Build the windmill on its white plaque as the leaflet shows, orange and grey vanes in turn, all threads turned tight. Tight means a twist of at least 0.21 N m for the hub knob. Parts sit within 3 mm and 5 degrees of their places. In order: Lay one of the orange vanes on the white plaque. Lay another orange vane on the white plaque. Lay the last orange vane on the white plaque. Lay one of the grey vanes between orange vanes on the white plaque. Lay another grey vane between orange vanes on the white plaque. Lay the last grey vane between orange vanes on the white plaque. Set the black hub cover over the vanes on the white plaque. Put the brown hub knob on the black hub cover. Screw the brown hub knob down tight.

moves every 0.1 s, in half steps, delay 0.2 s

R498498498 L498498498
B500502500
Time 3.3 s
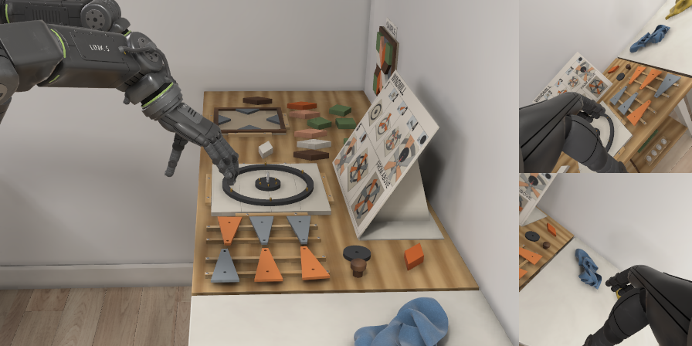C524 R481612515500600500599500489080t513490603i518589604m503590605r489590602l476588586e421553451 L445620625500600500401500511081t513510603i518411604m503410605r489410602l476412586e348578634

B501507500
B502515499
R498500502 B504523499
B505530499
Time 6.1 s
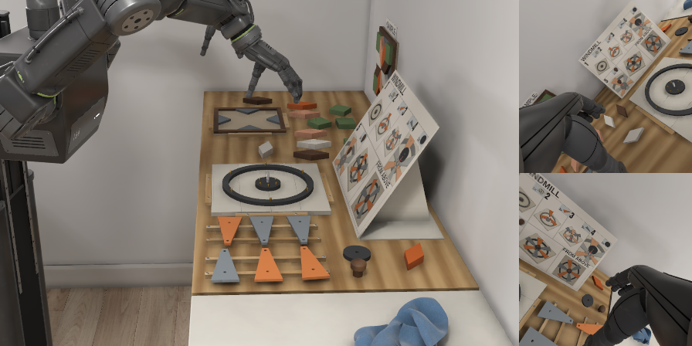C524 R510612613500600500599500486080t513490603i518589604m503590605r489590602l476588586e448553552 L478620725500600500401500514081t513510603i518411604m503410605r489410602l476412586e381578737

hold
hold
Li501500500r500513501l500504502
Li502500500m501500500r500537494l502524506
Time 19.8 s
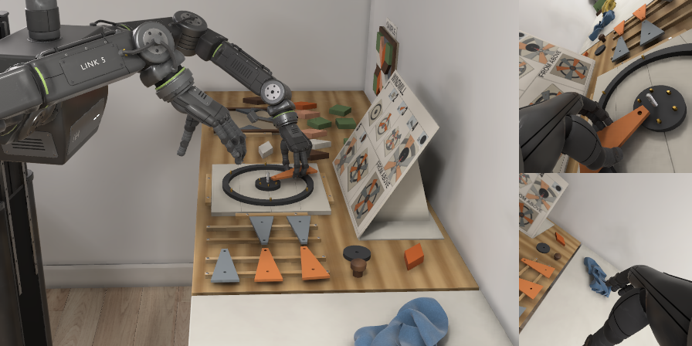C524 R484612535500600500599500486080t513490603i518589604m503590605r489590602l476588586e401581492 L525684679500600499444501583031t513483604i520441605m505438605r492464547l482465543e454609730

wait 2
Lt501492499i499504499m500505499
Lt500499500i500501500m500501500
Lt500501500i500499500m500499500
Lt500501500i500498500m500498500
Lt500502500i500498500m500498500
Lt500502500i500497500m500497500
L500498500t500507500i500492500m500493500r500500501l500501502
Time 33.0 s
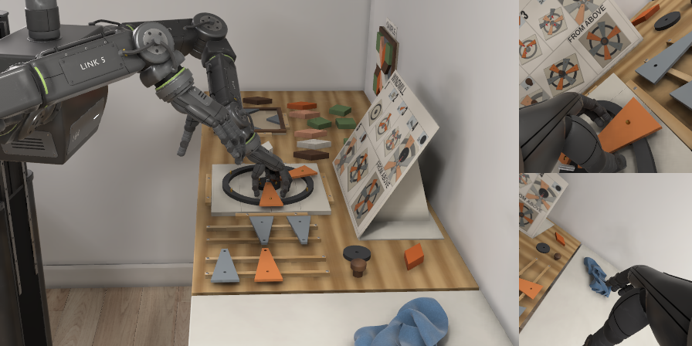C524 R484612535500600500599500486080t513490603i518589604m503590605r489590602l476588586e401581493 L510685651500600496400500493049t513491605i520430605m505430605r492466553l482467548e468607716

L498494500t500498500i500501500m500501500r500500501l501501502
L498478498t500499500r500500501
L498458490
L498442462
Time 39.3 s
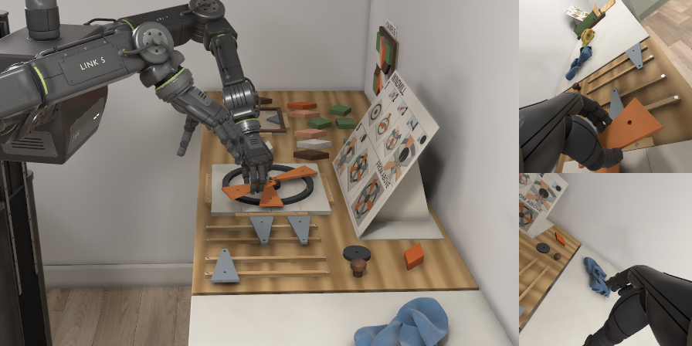C524 R484612535500600500599500486080t513490603i518589604m503590605r489590602l476588586e400581493 L499673637500600501465499594030t513483604i520440605m505442605r492466548l482465543e464597720

L478506624498574500500
L477508624498574500500
L478510624500574502500r500499499e463516527
L480516613500568502500e477508515
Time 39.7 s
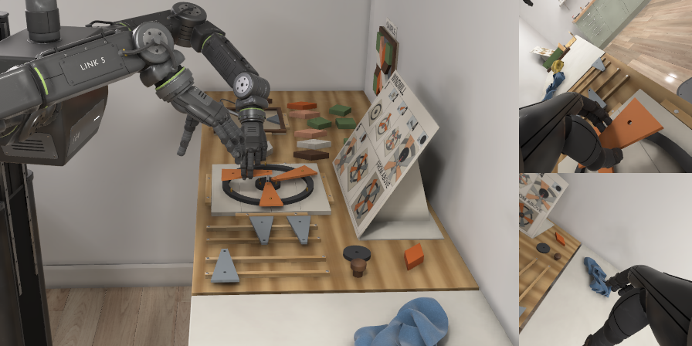C524 R484612535500600500599500486080t513490603i518589604m503590605r489590602l476588586e401581493 L496674659501600500507500600030t513483604i520440605m505442605r491465548l482465543e452604732

L483526596500558502500e491506506
L488534564500540502500
L493536534
L497526513
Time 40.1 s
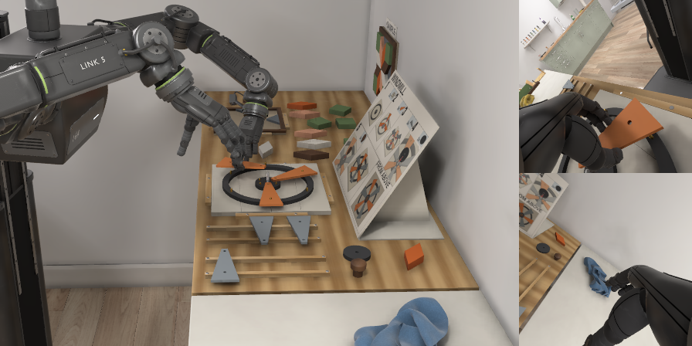C524 R484612535500600500599500486080t513490603i518589604m503590605r489590602l476588586e401581493 L493677675501600499539501592030t513483604i520440605m505442605r491464547l482465542e448605734

hold
hold
hold
hold
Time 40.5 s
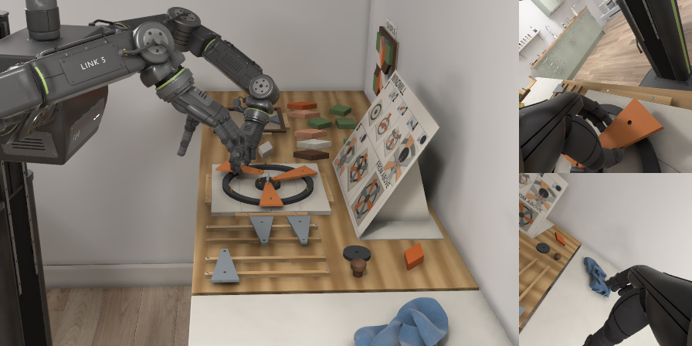C524 R484612535500600500599500486080t513490603i518589604m503590605r489590602l476588586e401581493 L492681678500600500545500589030t513483604i520440605m505442605r491464547l482465542e449607734

hold
hold
L498500498
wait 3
L500498498500500502500
L501498496502500508500
L501500494502500510500
L501502496
L500506498
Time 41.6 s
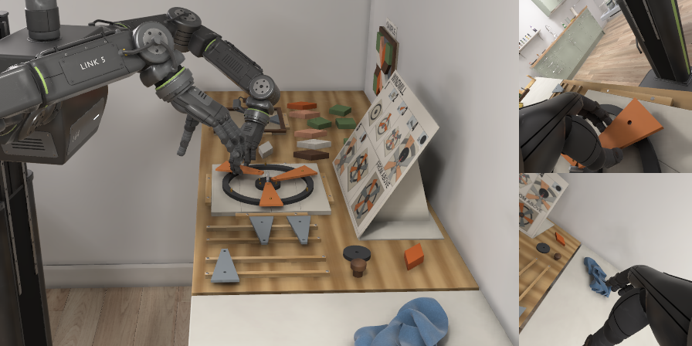C524 R484612535500600500599500486080t513490603i518589604m503590605r489590602l476588586e401581493 L493681677497600500545501589030t513483604i520440605m505442605r491464547l482465542e451607732

L498510500
L498512500
L498512500
L498510500
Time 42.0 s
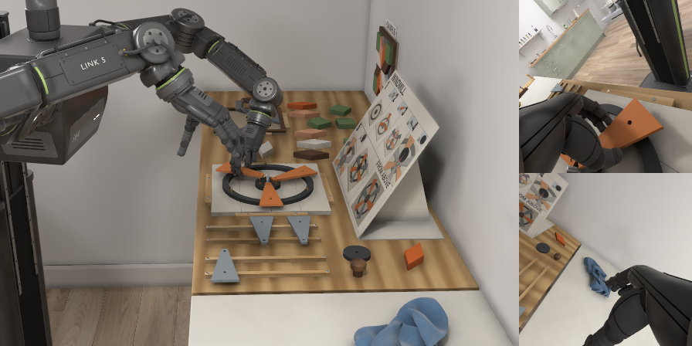C524 R484612535500600500599500486080t513490603i518589604m503590605r489590602l476588586e401581493 L493682677495600501545502589030t513483604i520440605m505442605r491464547l482465542e452608732

L498510500t503486498i499510498
L498508498
hold
hold
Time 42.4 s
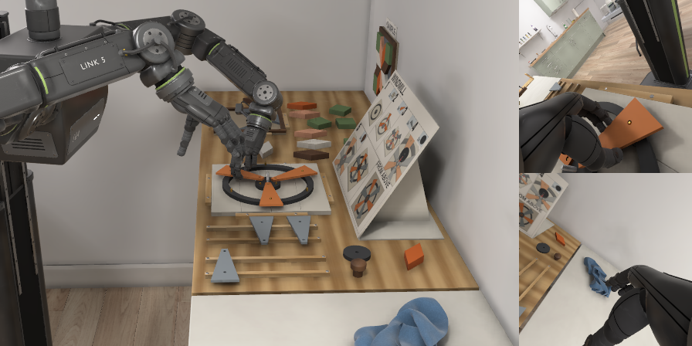C524 R484612535500600500599500486080t513490603i518589604m503590605r489590602l476588586e401581493 L493685677495600501545502590030t513483605i520440605m505442605r491464547l482465542e452608731

L498500500
Lt501485497i499509498m499504499
hold
Lt501492499i500505499m500502500
Lt500499500i500501500m501500500
Lt500501500i500499500m501499500
Lt500502500i500499500m500499500
Lt500502500i500498500m500498500
Lt500503500i500497500m500497500
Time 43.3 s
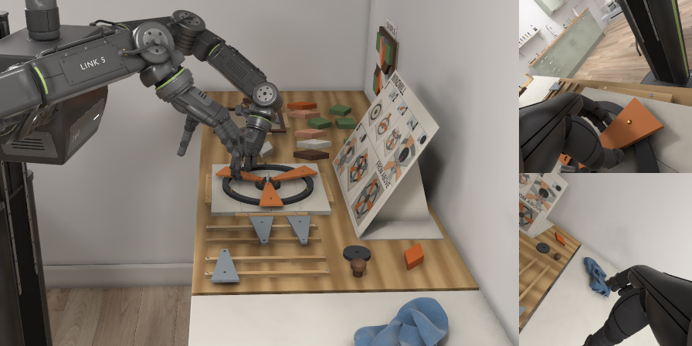C524 R484612535500600500599500486080t513490603i518589604m503590605r489590602l476588586e401581493 L493685677495600501545501590033t513486605i520439606m506441605r491464547l482465542e453608731

Lt500507500i500492500m500491500r500500501l500501502
Lt500505500i500492500m500490500r500502505
Lr500501504l500502505
hold
Lt499500500r500502503
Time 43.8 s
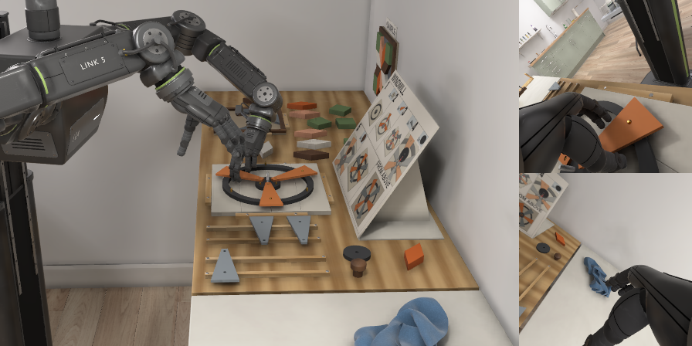C524 R484612535500600500599500486080t513490603i518589604m503590605r489590602l476588586e401581493 L493685677495600501545502589048t513491605i520430606m506431605r491466550l482467545e453609731

Lr500502503
Ll501500501
Ll501500501
L498490500m500501500r500499502l501500502
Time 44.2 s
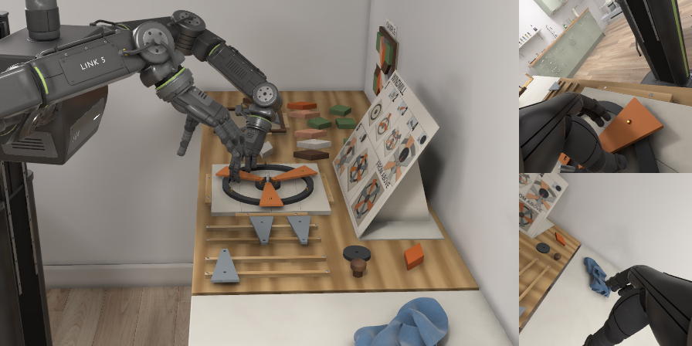C524 R484612535500600500599500486080t513490603i518589604m503590605r489590602l476588586e401581493 L493685677495600501545502590049t512492605i520430606m506430605r491467554l482467548e453609731

L498472498500498500500t500495500i499503500m500503500r500499501
L498454484500490500500t500501500i499500500m500501500r500499501
L496442454500474500500t500495499i500503499m500503499
L495444423500456500500t500501500i500499500m500499500e494476508
L493460397500440498500e504480499
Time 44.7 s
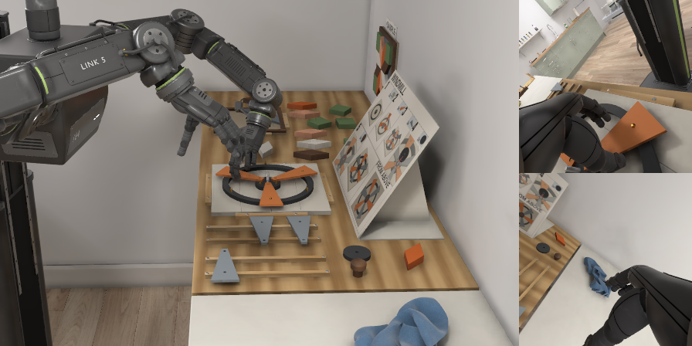C524 R484612535500600500599500486080t513490603i518589604m503590605r489590602l476588586e401581493 L493681676495600501543501590046t512489605i520431606m505432605r492467555l482467550e451607732

L492476383500432498500e514478489
L491486377498428498500t500501500m500499500
L491490377498428498500
L489490379498430498500
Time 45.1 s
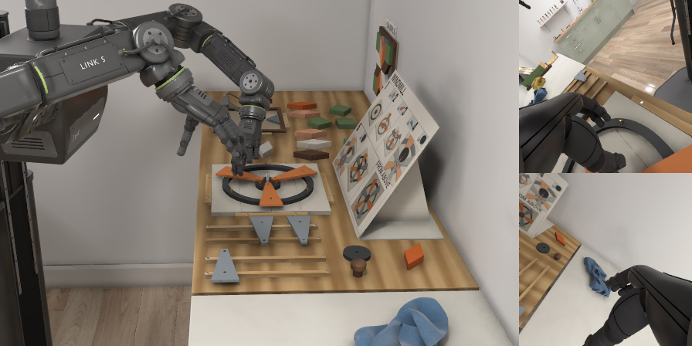C524 R484612535500600500599500486080t513490603i518589604m503590605r489590602l476588586e401581493 L492674658496600501507500600047t512490605i520430606m506431605r492466555l482467550e453603731

L488490382497432497500e561486441
L487492380497432497500
L491494375497430497500
L494494372497428497500
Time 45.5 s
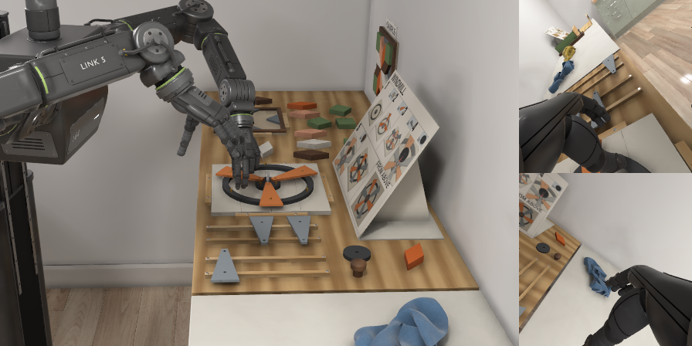C524 R484612535500600500599500486080t513490603i518589604m503590605r489590602l476588586e401581493 L491673637496600500466498594048t512491605i520430606m506431605r492466555l482467550e463600722

L495496370497426495500
L494500370497426495500e574544354
L492502371499426496500e566526329
L490504373500426498500e553494306
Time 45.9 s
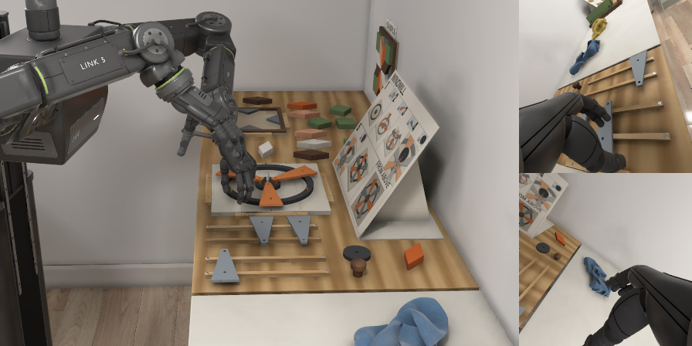C524 R484612535500600500599500486080t513490603i518589604m503590605r489590602l476588586e401580493 L490672615497600500430498571048t512491605i520430606m506431605r492466555l482467550e477608702

L490504373502426498500e534472294
L491506375501426496500e511462291
Re500494500 L492508381501430496500e485458296
L491516394502438498500e468468321
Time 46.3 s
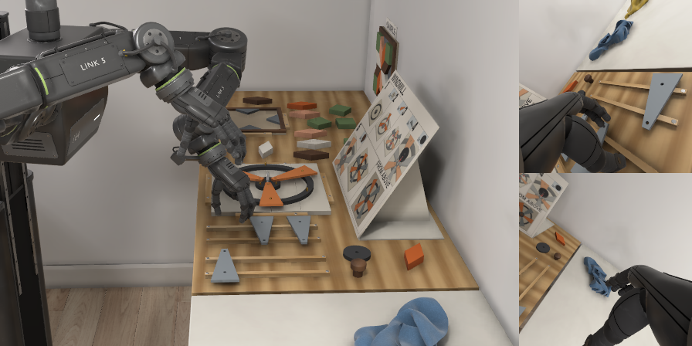C524 R484612535500600500599500486080t513490603i518589604m503590605r489590602l476588586e401581493 L489673593498600499406498533048t512491605i520430606m506431605r492466555l482467550e484605667

L491522416502450498500e459478351
L495528448500468498500
L497528476500484498500
L499518494
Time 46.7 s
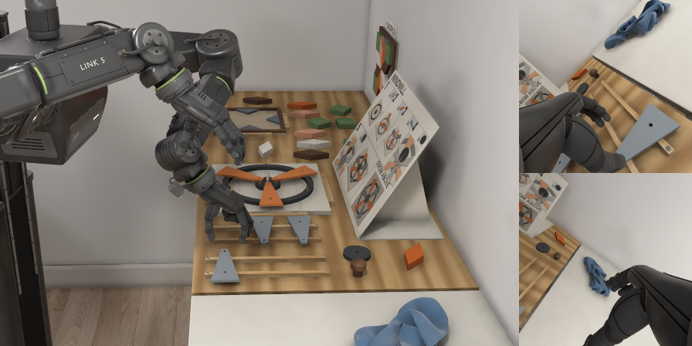C524 R484613535500600500599500486080t513490603i518589604m503590605r489590602l476588586e401581493 L488677575499600500400499498048t512491605i520430606m506431605r492466555l482467550e478601641

hold
hold
hold
hold
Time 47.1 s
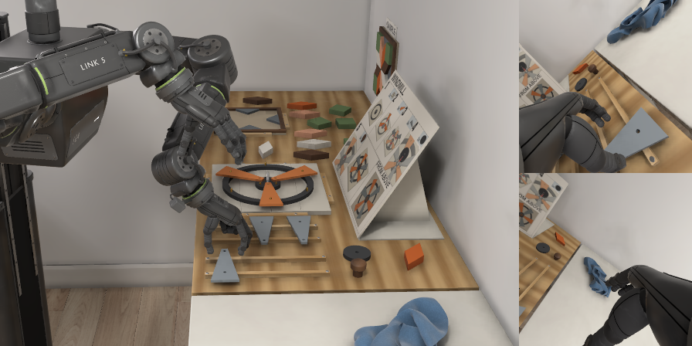C524 R484612535500600500599500486080t513490603i518589604m503590605r489590602l476588586e401581493 L488680573500600500400500494048t512491605i520430606m506431605r492466555l482467550e477603639

hold
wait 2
L497510505
L497522505
L497532505e500534500
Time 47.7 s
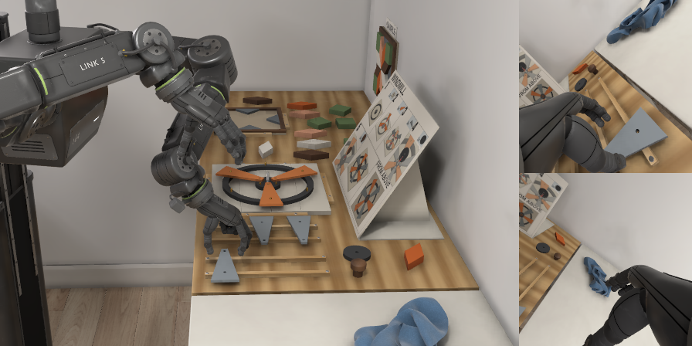C524 R484612535500600500599500486080t513490603i518589604m503590605r489590602l476588586e401581493 L488680573500600500400500494048t512491605i520430606m506431605r492466555l482467550e477603639

L497534505t500498500i500502500m500503500e500540502
L499530504t500496500i500504500m500505500
L498522502i500504500
L498514502t500496500i500505500m500505500
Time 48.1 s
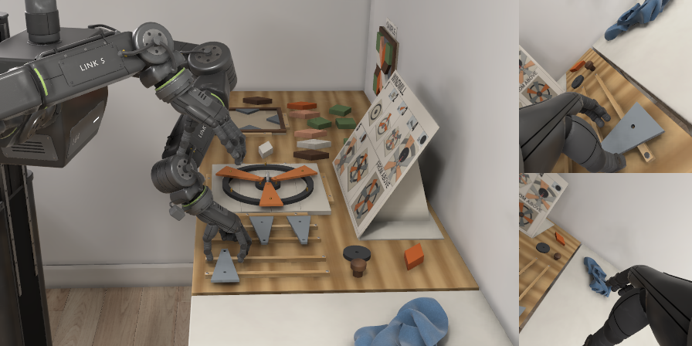C524 R484612535500600500599500486080t513490603i518589604m503590605r489590602l476588586e401581493 L487685573500600500400500494046t512490605i520431606m506432605r492466555l482467550e478609639

Lt500496500i500505500m500505500
Lt500496500i500506500m500505500
Lt500495500i500506500m500505500
Lt500498500i500504500m500505500
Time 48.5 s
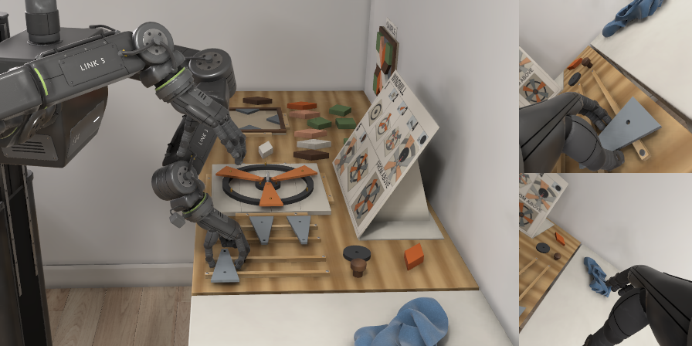C524 R484612535500600500599500486080t513490603i518589604m503590605r489590602l476588586e401581493 L487688573500600500400500494035t512485605i520437606m505438605r492466555l482467550e477610639

Lt500500499i500501500m500505500
Lt501494499i500504499m500501499
Lt501488498i500506499m500502499r500500498l500499499
Lt501482497i499508498m500504498l500500498
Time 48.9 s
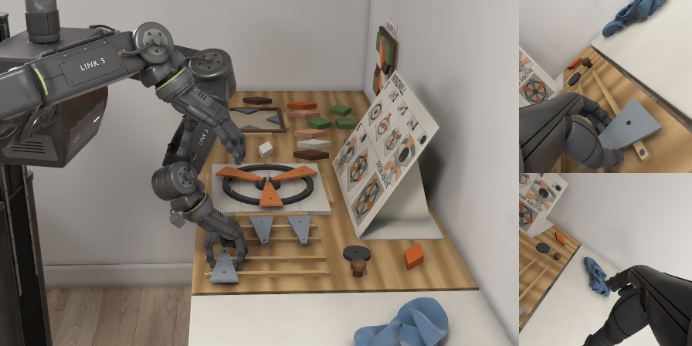C524 R484612535500600500599500486080t513490603i518589604m503590605r489590602l476588586e401581493 L487688573500600500400500494033t512486605i520439606m506442606r492466555l482467550e477610639

L498496502t501484497m499505498r500500497l501500498
L498480502i499509498m499507498l501500498
L497458507t502485497r500500498l501500498e503464503
L500436529500508500500r500500498l500500498
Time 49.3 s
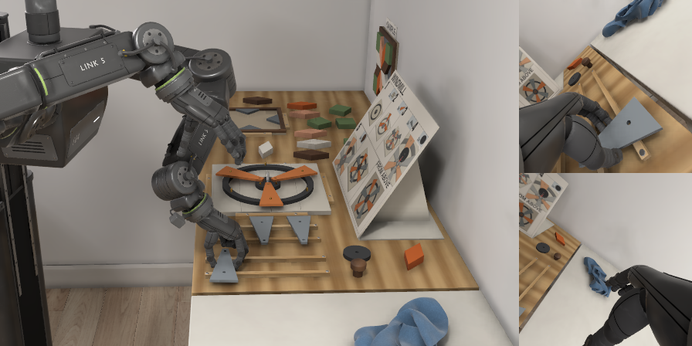C524 R484612535500600500599500486080t513490603i518589604m503590605r489590602l476588586e401581493 L487688573500600500400500494030t512483605i520440606m505442605r492466553l482467548e477610639

L502424555500518500500
L506436589500532500500m500506498r500500498l500500498e523418595
L507456615500540500500e518418619
L509476631502546500500r500500498l500499498e513434639
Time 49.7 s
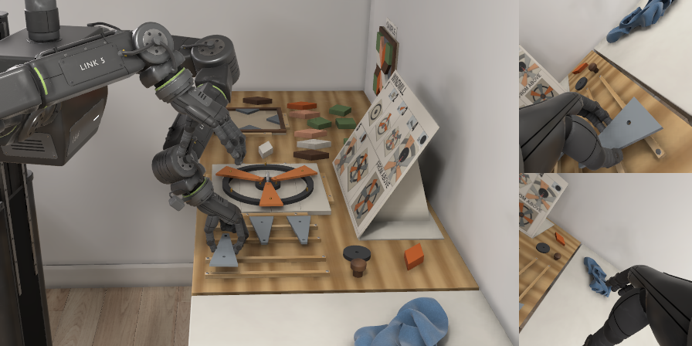C524 R484612535500600500599500486080t513490603i518589604m503590605r489590602l476588586e401580493 L488677579500600499400500501030t512483605i520440606m505442605r492467551l482467546e481598649

L508484638502546502500e505464661
L506490638502548502500e493478670
L506494638500548502500r500499499l500499499
L506498638500548500500e457508684
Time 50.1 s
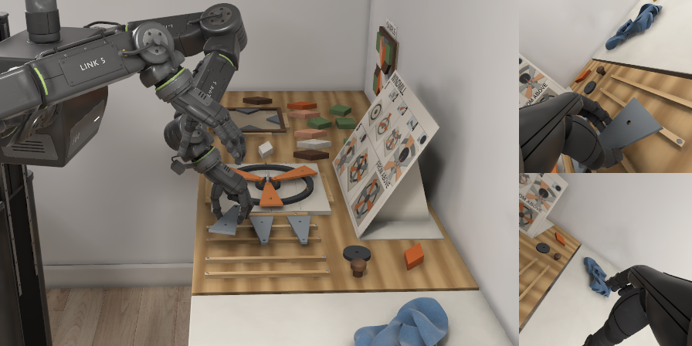C524 R484612535500600500599500486080t513490603i518589604m503590605r489590602l476588586e400581493 L490673601500600500404500527030t512483605i520440606m505442605r492467549l482466544e482590675

L506500638500546500500e435532695
L506504638500546500500e412546692
L506508638500548502500r500499499e392548676
L508510636500548500500e383544645
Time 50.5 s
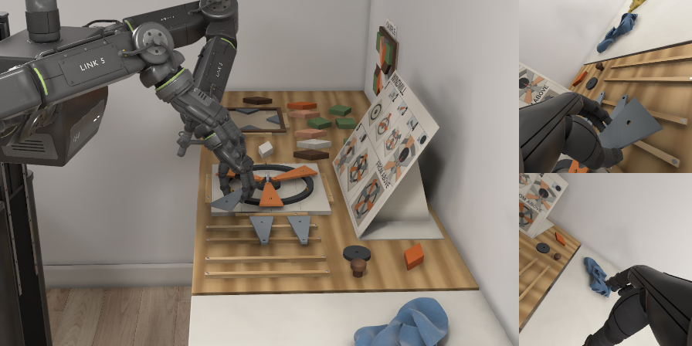C524 R484612535500600500599500486080t513490603i518589604m503590605r489590602l476588586e400581493 L491672625500600500416500554030t512483605i520440606m505442605r492466548l482465543e472593709

L507512632500546500500e383532618
L508518617500540498500e398530586
L507528597500534498500e424530556
L504534563502522500500e458530530
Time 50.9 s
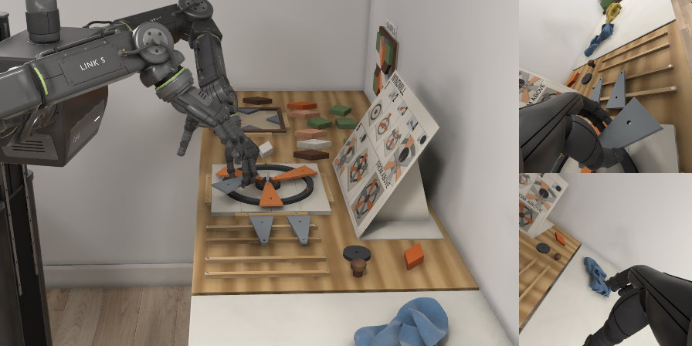C524 R484612535500600500599500486080t513490603i518589604m503590605r489590602l476588586e400581493 L492674649499600500434500575030t512483605i520440606m505442605r492465547l482465543e452600732

L501534533502512500500e481528515
L498524511
L498512502
hold
